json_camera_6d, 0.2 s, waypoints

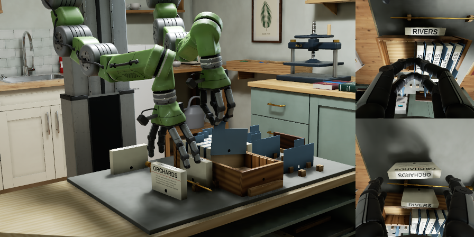R -12 99 1253, 13 95 27, -65 -13 75, 126, tips 18 -74 147, 18 74 147, -18 74 146, -18 -74 146. L 117 2 1323, 16 96 24, -56 -11 82, 0, tips 19 6 146, 18 -7 146, -18 -5 145, -18 4 145. Base. Camera 446, -3 -98 -19
{"right": {"position": [-0.012, 0.099, 1.253], "rotation": [-0.749, 0.275, -0.602, -0.649, -0.126, 0.750], "gripper": 0.126, "thumb": [0.018, -0.074, 0.147], "index": [0.018, 0.074, 0.147], "middle": [-0.018, 0.074, 0.146], "ring": [-0.018, -0.074, 0.146]}, "left": {"position": [0.117, 0.002, 1.323], "rotation": [-0.813, 0.266, -0.518, -0.560, -0.113, 0.821], "gripper": 0.000, "thumb": [0.019, 0.006, 0.146], "index": [0.018, -0.007, 0.146], "middle": [-0.018, -0.005, 0.145], "ring": [-0.018, 0.004, 0.145]}, "base": [0.000, 0.000, 0.000]}

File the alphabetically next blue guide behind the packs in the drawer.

{"right": {"position": [-0.012, 0.099, 1.253], "rotation": [-0.749, 0.275, -0.602, -0.649, -0.126, 0.750], "gripper": 0.126, "thumb": [0.018, -0.074, 0.147], "index": [0.018, 0.073, 0.147], "middle": [-0.018, 0.074, 0.146], "ring": [-0.018, -0.074, 0.146]}, "left": {"position": [0.119, 0.008, 1.326], "rotation": [-0.813, 0.269, -0.517, -0.560, -0.114, 0.821], "gripper": 0.000, "thumb": [0.018, -0.002, 0.142], "index": [0.018, 0.006, 0.139], "middle": [-0.018, 0.005, 0.140], "ring": [-0.018, -0.005, 0.140]}, "base": [0.000, 0.000, 0.000]}
